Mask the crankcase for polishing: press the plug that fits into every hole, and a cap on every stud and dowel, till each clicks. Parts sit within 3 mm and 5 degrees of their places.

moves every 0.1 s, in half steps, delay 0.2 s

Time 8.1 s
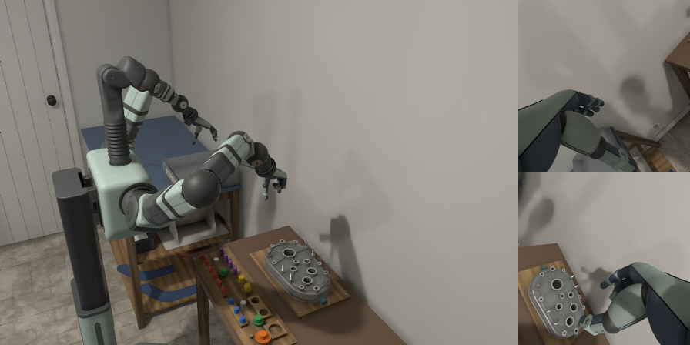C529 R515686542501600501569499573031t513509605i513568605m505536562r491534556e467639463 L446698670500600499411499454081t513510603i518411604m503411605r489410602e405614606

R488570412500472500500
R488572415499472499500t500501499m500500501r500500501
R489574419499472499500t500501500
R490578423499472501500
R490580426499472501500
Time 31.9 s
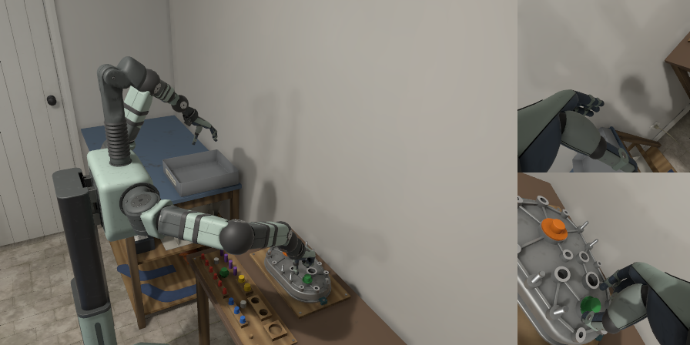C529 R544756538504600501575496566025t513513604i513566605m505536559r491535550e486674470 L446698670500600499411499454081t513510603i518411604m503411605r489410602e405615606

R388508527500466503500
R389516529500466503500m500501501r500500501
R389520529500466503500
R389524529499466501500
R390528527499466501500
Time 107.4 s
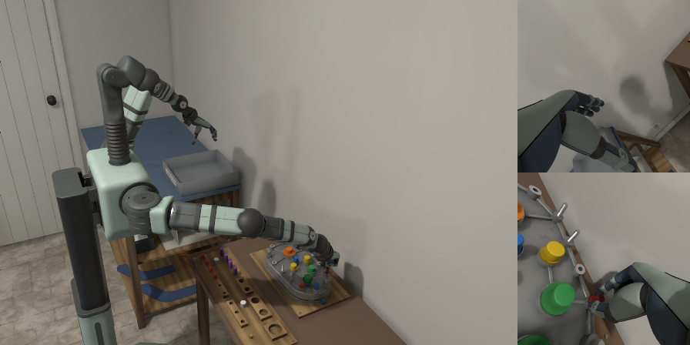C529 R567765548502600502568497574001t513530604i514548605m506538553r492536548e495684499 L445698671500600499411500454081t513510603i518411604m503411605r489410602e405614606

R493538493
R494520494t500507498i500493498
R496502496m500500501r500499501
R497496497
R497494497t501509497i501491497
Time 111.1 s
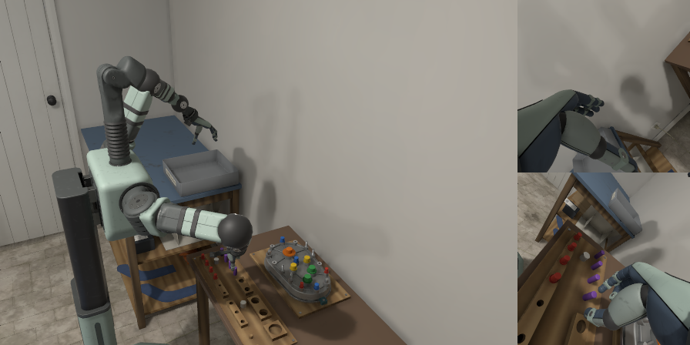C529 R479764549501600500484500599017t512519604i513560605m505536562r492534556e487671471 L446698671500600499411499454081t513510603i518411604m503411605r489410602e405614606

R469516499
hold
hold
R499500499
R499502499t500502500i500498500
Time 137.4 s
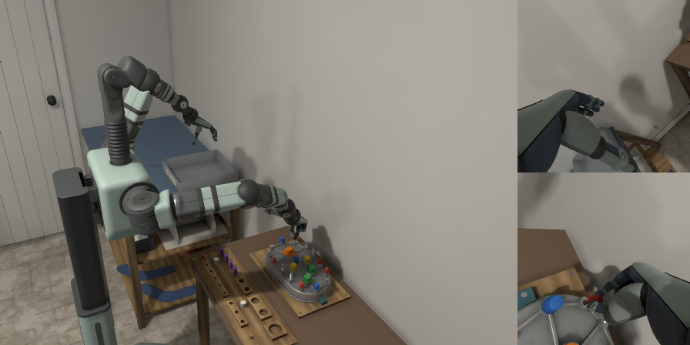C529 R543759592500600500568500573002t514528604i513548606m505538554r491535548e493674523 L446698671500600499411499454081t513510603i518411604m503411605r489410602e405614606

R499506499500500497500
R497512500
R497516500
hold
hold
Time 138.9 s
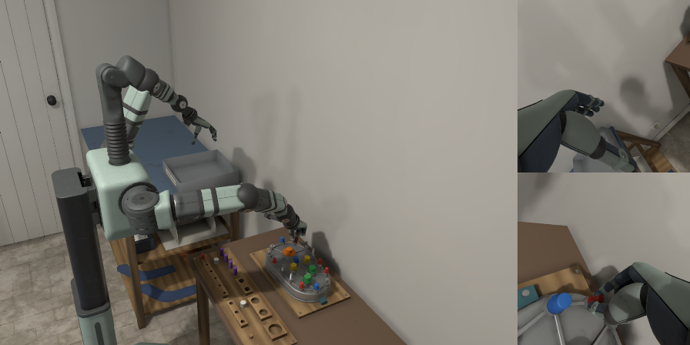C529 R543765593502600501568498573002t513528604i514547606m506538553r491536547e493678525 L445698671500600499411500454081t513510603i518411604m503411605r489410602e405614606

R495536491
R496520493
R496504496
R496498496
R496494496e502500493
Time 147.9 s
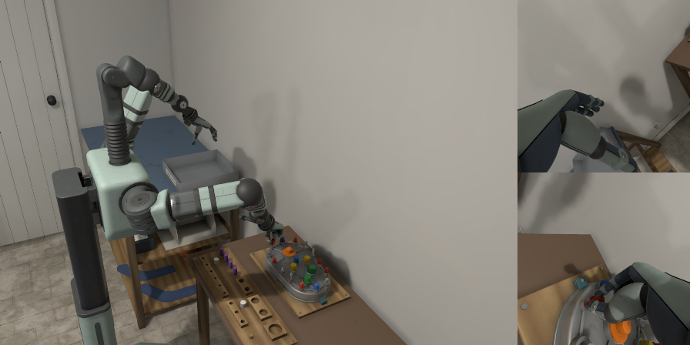C529 R519762585502600501568498573001t513529604i513548606m506537554r491536548e494668514 L446698671500600499411499454081t513510603i518411604m503411605r489410602e406614606

Rt500506498i501491497
hold
R499496499
hold
R499498499504500496500
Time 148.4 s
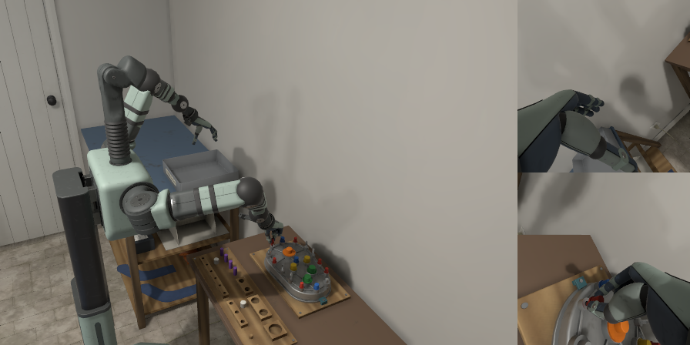C529 R519761585502600500568498573002t513528604i513548606m506537554r491536548e494666513 L446698671500600499411499454081t513510603i518411604m503411605r489410602e405614606

R496500498507500493500
R494508497506500494500
R497514497
hold
hold
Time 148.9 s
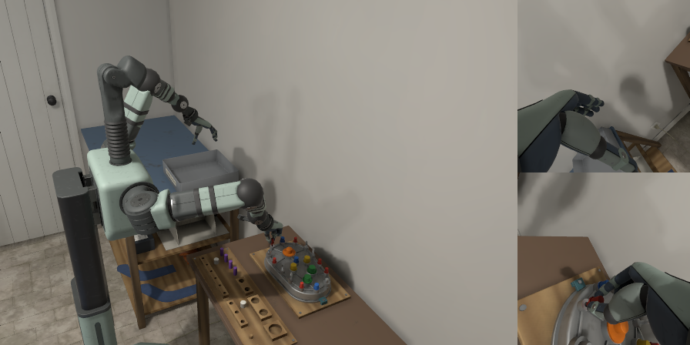C529 R519761585505600504568494573002t513528604i513548606m506537554r491536548e494667512 L446698671500600499411499454081t513510603i518411604m503411605r489410602e405614606

hold
hold
R497494497
R497486497e500498494
R499488499
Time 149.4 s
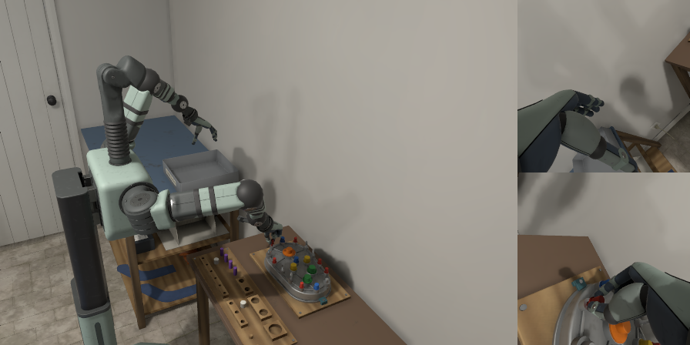C529 R519762585506600504568493573002t513528604i513548606m506537554r491536548e494668512 L446698671500600499411499454081t513510603i518411604m503411605r489410602e405614606

hold
hold
hold
hold
R500500500
R500508500
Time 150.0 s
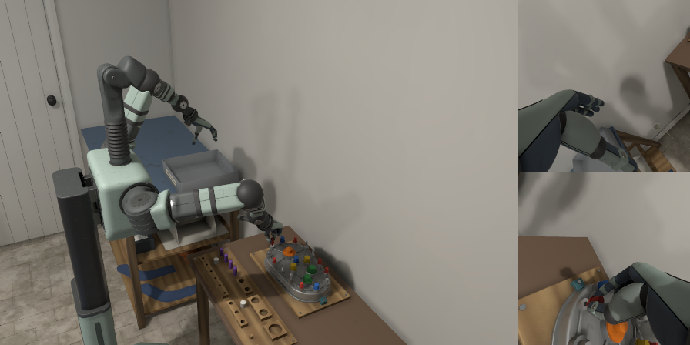C529 R519760585505600504568493573002t513528604i513548606m506537554r491536548e494667511 L446698671500600499411499454081t513510603i518411604m503411605r489410602e405614606

R497514500
R497512500
hold
hold
hold
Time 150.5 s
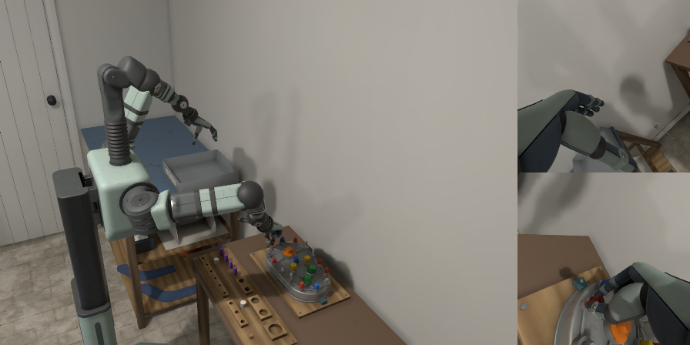C529 R519762585505600504568493573002t513528604i513548606m506537554r491536548e494669512 L446698671500600499411499454081t513510603i518411604m503411605r489410602e405614606

R499508499t501510497i502490496r500500499
R499516499t501511497i502489496m500501499
R497522497
R496522496
R496526493500500500500
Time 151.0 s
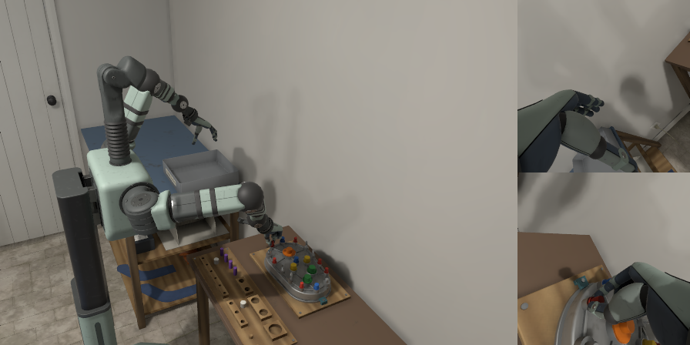C529 R519764585506600504568493573001t513528604i514547606m506537554r491536548e494670512 L446698671500600499411499454081t513510603i518411604m503411605r489410602e405614606

R496532493
R497532491
R499528493t501507498i501492497
R499514496
R499500496t501506498m500499502r500500501
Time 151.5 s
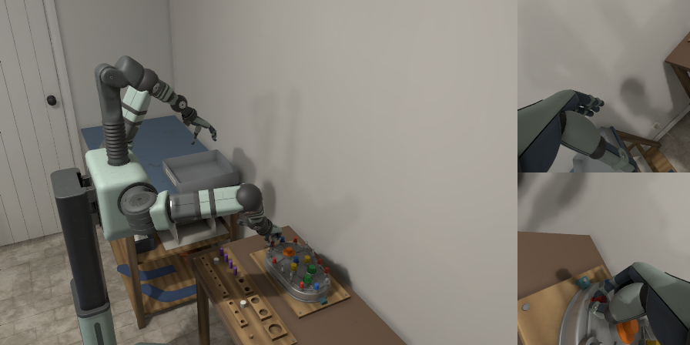C529 R519765585507600506568491573001t512529604i514547605m506538553r491536547e494672513 L445698670500600499411500454081t513510603i518411604m503411605r489410602e406614607

R500494497
R499492496
Rt501509497i501491497
R497492497t501511497i502490497m500500499
hold
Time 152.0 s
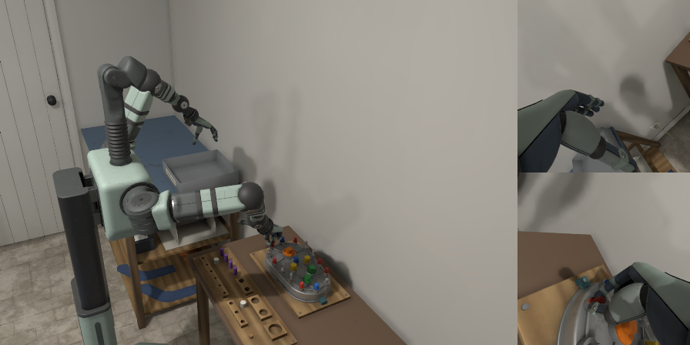C529 R519765585505600504568493573002t512528604i514547605m506537555r491536548e494670513 L446698671499600499411499454081t513510603i518411604m503411605r489410602e405615606

Ri502488496m500501498r500500499
R499494499t501507498i501491497
R499496499t500502499i500497499m500500501
Rt500500499i500501500r500500501
Rt500499500r500500501
Ri500501500
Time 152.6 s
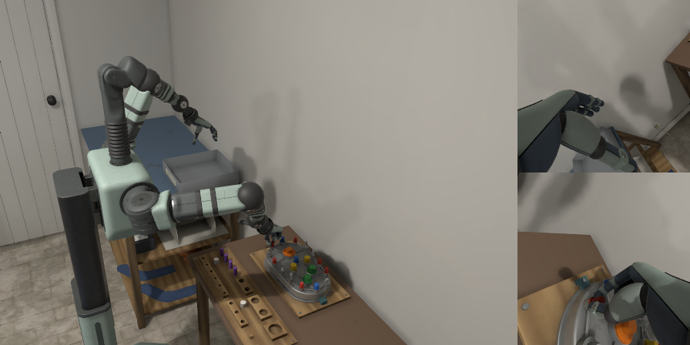C529 R519765585506600504568493573002t512528604i514548606m506538554r491536547e494670512 L446698671500600499411499454081t513510603i518411604m503411605r489410602e405614606

Rt500499500i500501500
R499496499t500497500i500503500
R499484499t500494500i499509499m500500502r500499502
R496470498t500490500i499511499m500499504r500499504
R486466491m500499504r500499504
R475468480499500501500t500495500m500501503r500499504
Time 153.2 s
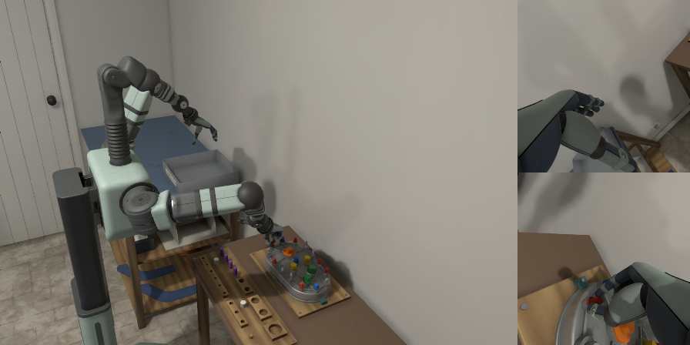C529 R519763585506600504568493573008t512525604i514552606m506537555r491535549e494669512 L446698671500600499411499454081t513510603i518411604m503411605r489410602e405614606

R455468465t501499500m500500504r500499503e497474465
R442472453497500503500e495474460
R429488446497500503500t500501500r500500502e497484459
R422506442497500503500
R421522440497500503500
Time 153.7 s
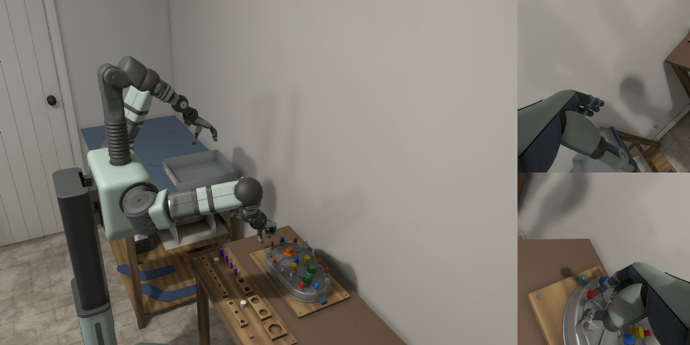C529 R511755579505600503568494573019t513517604i513561605m506537561r491534554e493662505 L446698671500600499411499454081t513510603i518411604m503411605r489410602e405614606

R425532442497500503500
R432544449497500506500
R437554455
R453550465497500503500e507548487
R468540475
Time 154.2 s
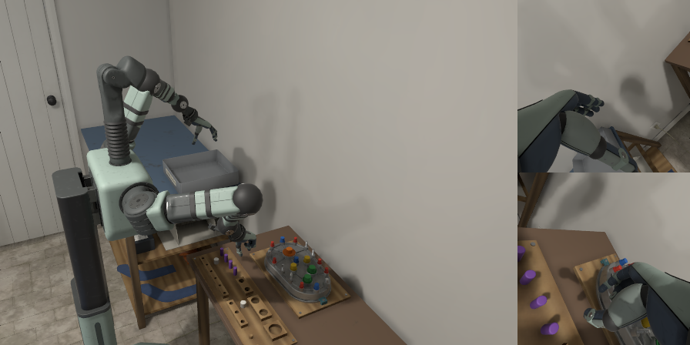C529 R492761564502600501568498573018t512518604i513561605m506536562r491534556e493664498 L446698671500600499411499454081t513510603i518411604m503411605r489410602e405614606

R483522488
hold
hold
hold
hold
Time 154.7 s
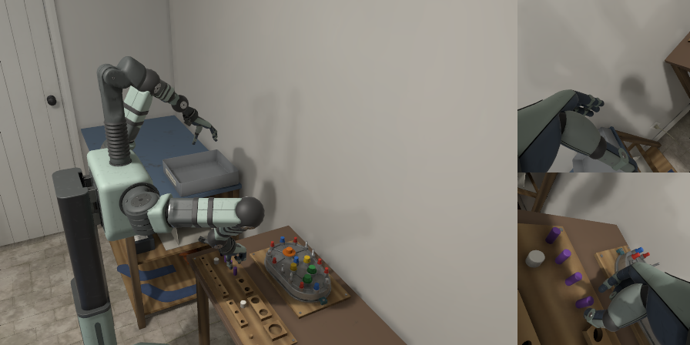C529 R484770559500600500568500573018t512518604i513561605m506536562r491534556e494673496 L446698671500600499411499454081t513510603i518411604m503411605r489410602e405615606

hold
R500500500
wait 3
R499512501t500503500i500497500
R497526500t500504500i500496500
R499528499i500496500
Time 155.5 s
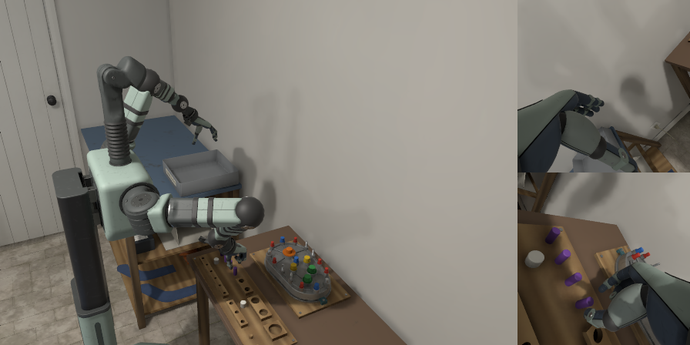C529 R485770559500600500568500573018t512518604i513561605m506536562r491534556e494673496 L446698671500600499411499454081t513510603i518411604m503411605r489410602e405615606

R499520499t500504500i500496500
R499510499i500496500
Rt500503500i500496500
Rt500503500i500495500
Rt500503500i500495500
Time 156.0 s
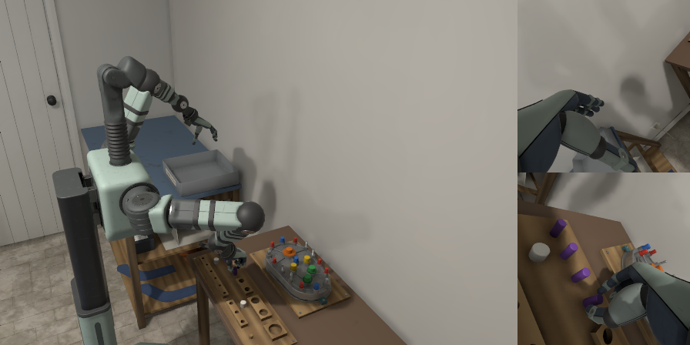C529 R485776559500600500568500573011t513523604i513556605m506536562r491534556e495677497 L446698671500600499411499454081t513510603i518411604m503411605r489410602e405615606

Rt500503500i501495500
R500500500t500503500i501495500
Rt500504500i501495500
R497498500t500502499i500497499r500500499
R497480500t501507498i501494497m500500498r500500497
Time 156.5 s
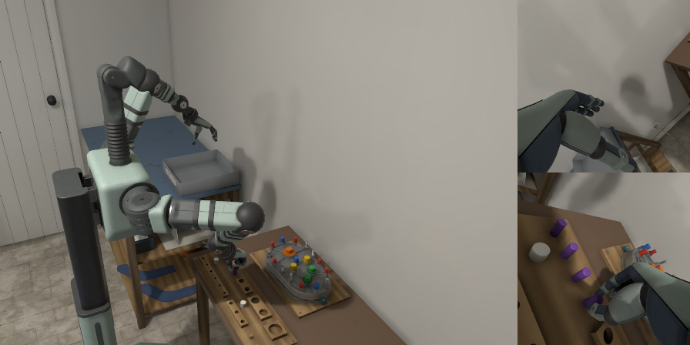C529 R485776559500600500568500573004t513526604i513550606m506536562r491534556e495677497 L446698671500600499411499454081t513510603i518411604m503411605r489410602e405615606

R500460497m500500497
R513450493t501508498i501492498
R529452486i501493498m500500497r500500498
R553446477m500500497r500500498
R573438469r500500498e475458424
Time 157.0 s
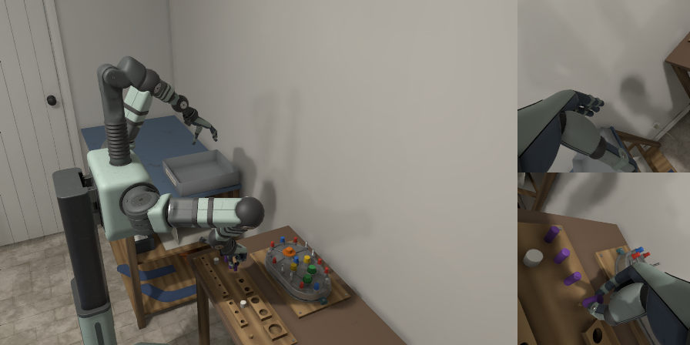C529 R486769559500600500568500573003t513527604i514549605m506536560r491534553e494671495 L446698671500600499411499454081t513510603i518411604m503411605r489410602e405615606

R589442462m500500497r500500498
R594450460
R600458457
R601466458m500501498r500501498
R601476458
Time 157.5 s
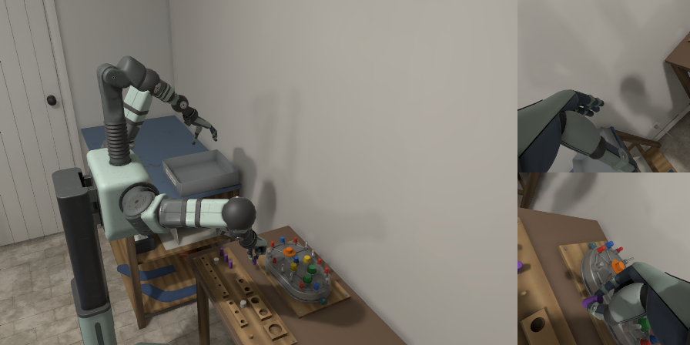C529 R505755550500600500568500573003t513527604i514548605m506537556r491534550e487662477 L446698670500600499411499454081t513510603i518411604m503411605r489410602e405614606

R597488460
R580496465
R554504476
R527508488
R507512496
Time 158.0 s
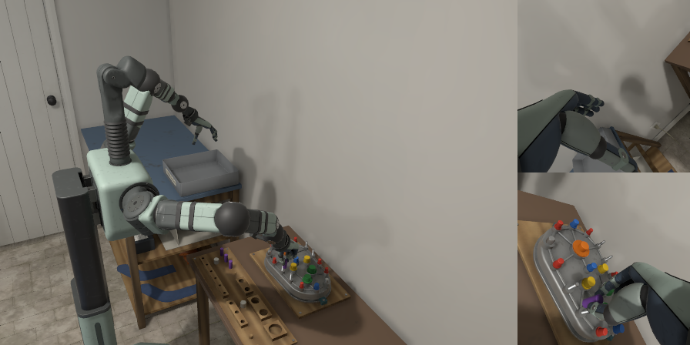C529 R531750539500600500568500573003t513527604i514548605m506538554r491535548e484661471 L446698671500600499411499454081t513510603i518411604m503411605r489410602e405614606

hold
R496502501
hold
hold
hold
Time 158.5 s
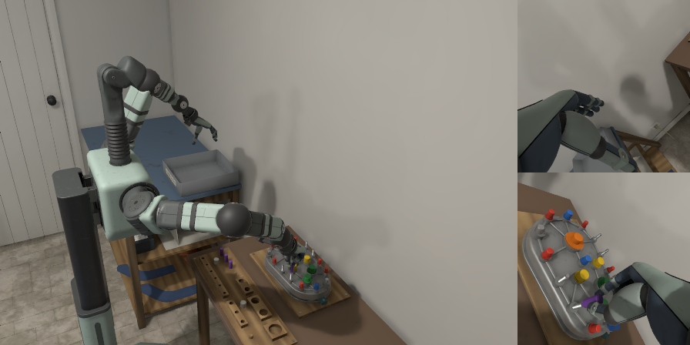C529 R535752538500600500568500573003t513527604i514548605m506538554r491535548e485663472 L446698671500600499411499454081t513510603i518411604m503411605r489410602e405614606

hold
hold
R494498500
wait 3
R499500499
R499502496501500499500
R497510497
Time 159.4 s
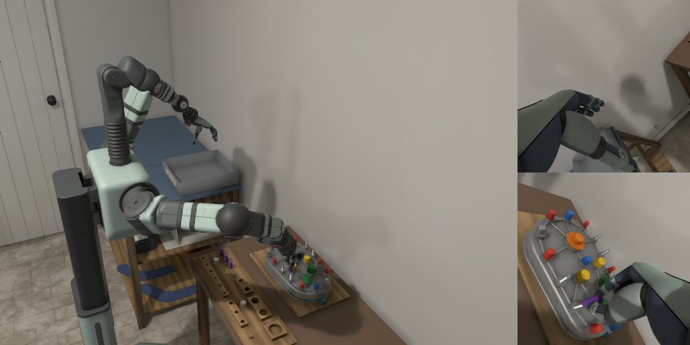C529 R534752538500600500568500573003t513527604i514548605m506538554r491535548e485663472 L446698670500600499411499454081t513510603i518411604m503411605r489410602e405614606

R497516500
hold
R497504500
hold
hold
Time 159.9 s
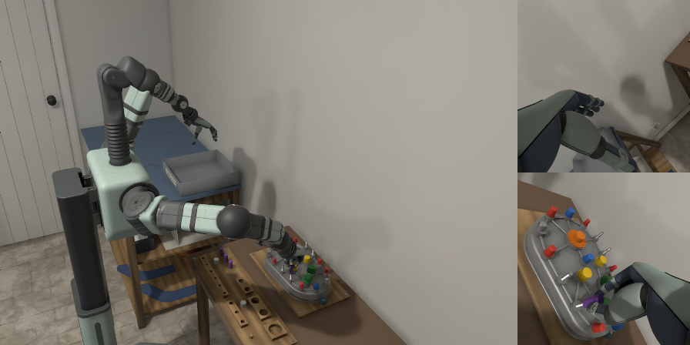C529 R535754538501600501568499573003t513527604i514548605m506538554r491535548e486664472 L446698670500600499411499454081t513510603i518411604m503411605r489410602e405614606

R499494499
R497484500
R497486500
hold
hold
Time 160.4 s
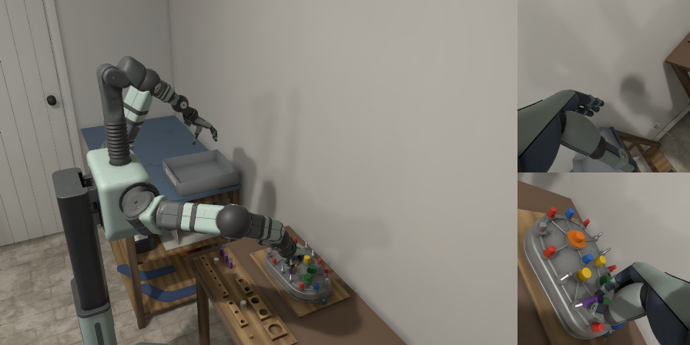C529 R535753537501600500568499573003t513527604i514548605m506538554r491535548e485663472 L446698671500600499411499454081t513510603i518411604m503411605r489410602e406614606

hold
R499498501
R501502501
R501510501e506512506
R499514501e507514507
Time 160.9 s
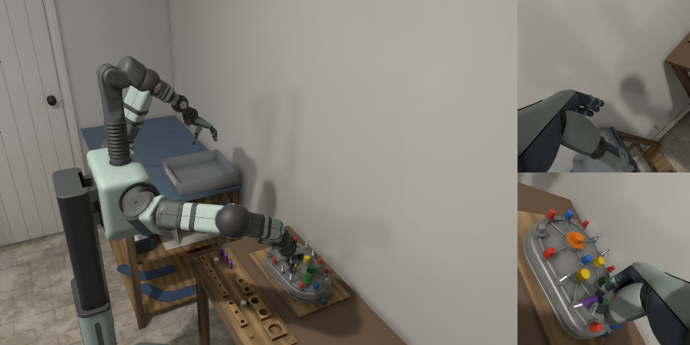C529 R534753537501600500568499573003t513527604i514548605m506538554r491535548e485663471 L446698670500600499411499454081t513510603i518411604m503411605r489410602e405614606

R497510500e504510504
R497502500500500500500
hold
hold
R497508500
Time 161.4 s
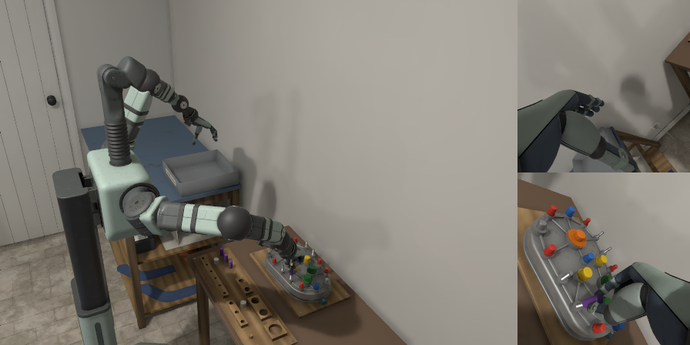C529 R535755538501600500568499573003t513527604i514548605m506538554r491535548e486665472 L446698670500600499411499454081t513510603i518411604m503411605r489410602e405615606

R497518500
R497524500
R497522500
R497514500
hold
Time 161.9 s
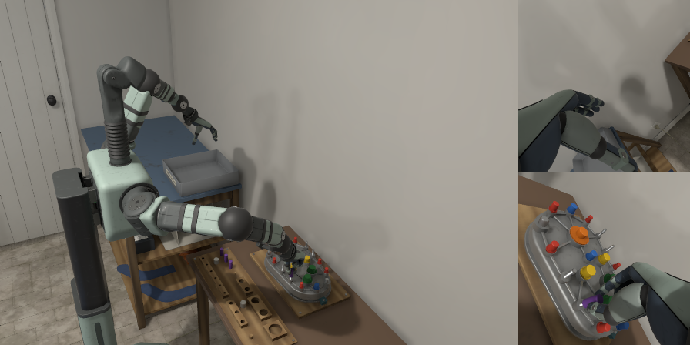C529 R535758538501600500568499573003t513527604i514548605m506538554r491535548e487666473 L446698671500600499411499454081t513510603i518411604m503411605r489410602e405615606

hold
hold
Rt501504499i500497499
R497500500t500499500i500499500
Ri500501500
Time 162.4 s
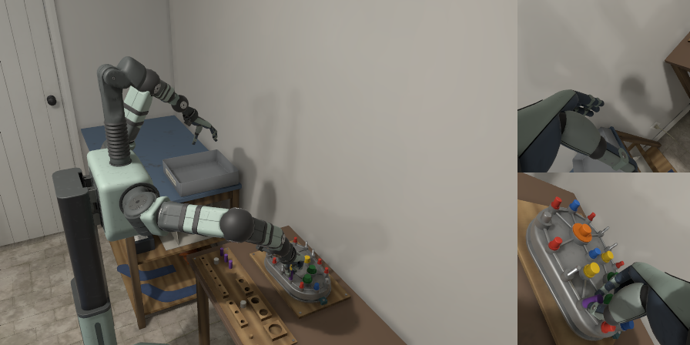C529 R535760538501600500568499573003t513527604i514548605m506538554r491535548e487667473 L446698670500600499411499454081t513510603i518411604m503411605r489410602e405615606

R497498500t500499500
Rt500499500i500501500
R497494500t500499500i500501500
R497474500t500495500i500505500
R496458498t500494500i500508500m500498503r500499503
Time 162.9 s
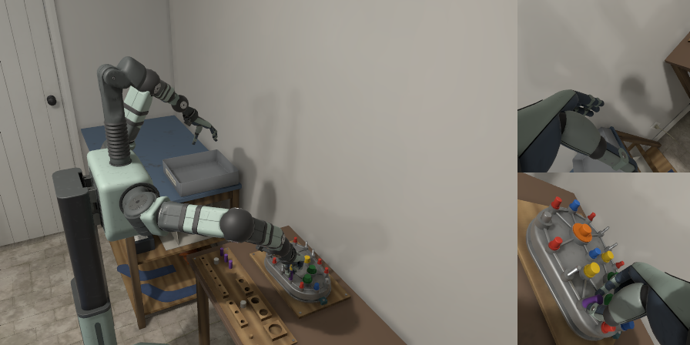C529 R535761538501600500568499573006t513525604i513550605m506538554r491535548e487668473 L446698671500600499411499454081t513510603i518411604m503411605r489410602e405615606

R483468488499500501500i499507500m500499503r500499505
R472492477t500498500m500499506
R478514480m499500505r500500504
R490524490i500501500m499500505r500500503
R496532496m500500502
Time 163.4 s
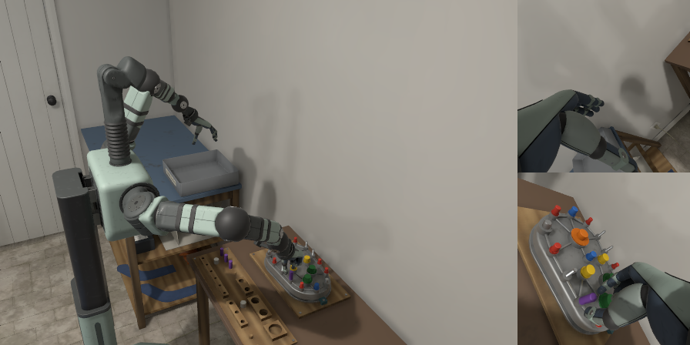C529 R532755535500600500568500573015t513520604i513558605m506536557r491534552e484664469 L446698671500600499411499454081t513510603i518411604m503411605r489410602e405615606

R493538493m500500502
R493538490i499504501m500501501
R492534489i499506502
R493518490
R495502491i499508503
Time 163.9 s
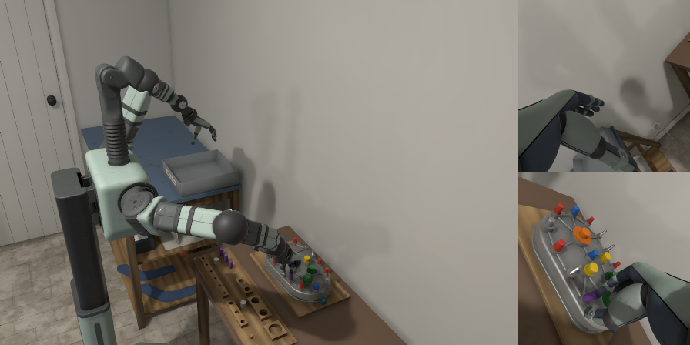C529 R532757535503600502568496573013t513520604i513554603m505536562r491534555e485667469 L445698671500600499411500454081t513510603i518411604m503411605r489410602e406615606

R494492494i500508502
R496484498
R497484500i500505501
Ri500498500
Ri500496499
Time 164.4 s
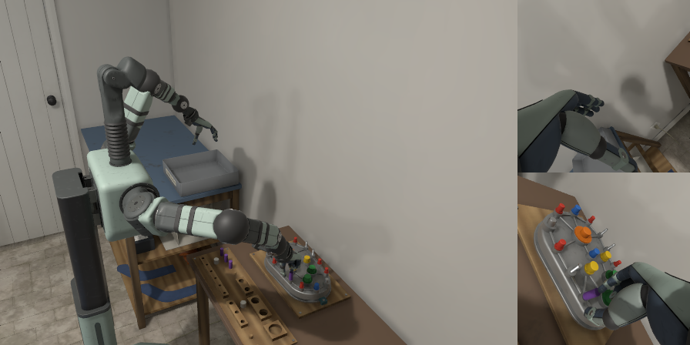C529 R531756534500600500568500573017t513520604i513562606m505537562r491534555e484665468 L447698671499600499411499454081t513510603i518411604m503411605r489410602e405615606

hold
R497498503t500499500i500500499
R483494511t500498500e500504497
R463490525
R437492538
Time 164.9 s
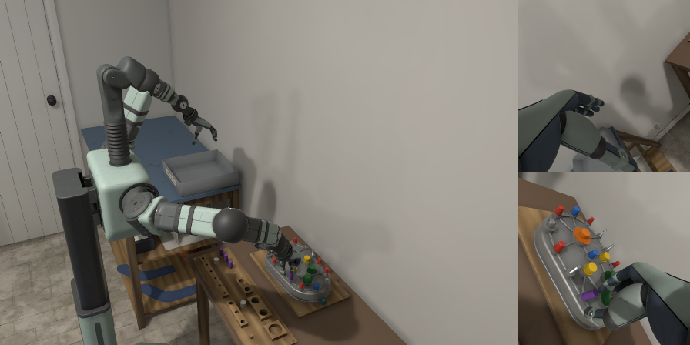C529 R531755534500600500568500573016t513520604i513559605m505537562r491534555e484664468 L446698670500600499411499454081t513510603i518411604m503411605r489410602e405615606

R420494549
R412502556
R412512559
R411520557
R411524555
